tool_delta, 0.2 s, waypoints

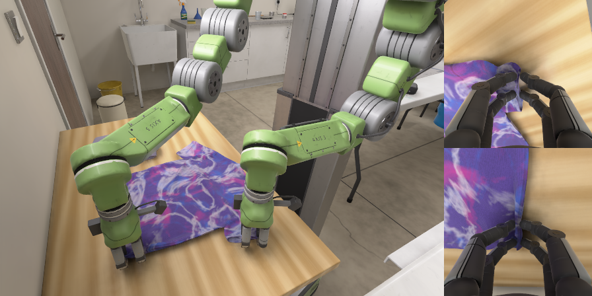R -196 502 314, -2 100 4, 40 5 -92, 5, tips 19 -10 146, 18 11 146, -18 11 146, -18 -10 146. L 78 502 359, 0 100 4, -7 4 -100, 4, tips 18 10 146, 18 -10 146, -18 -10 146, -18 10 146. Base. Camera 518, 1 57 82, 100 -1 0

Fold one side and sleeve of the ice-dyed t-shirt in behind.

R500497500500500500495t500504501i500498501m500496501r500504501 L501497500500500500496t500496500i500503501m500503501r500496501 B500500500
